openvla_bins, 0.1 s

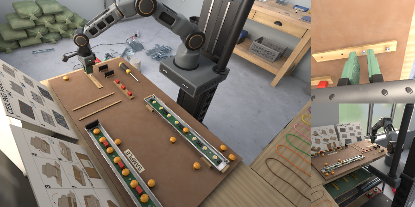R -370 -184 1002, -9 70 71, -64 -59 50, 18. Base. Camera 680, 9 -70 -71

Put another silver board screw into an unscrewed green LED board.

127 133 134 128 128 128 48 128 128 128
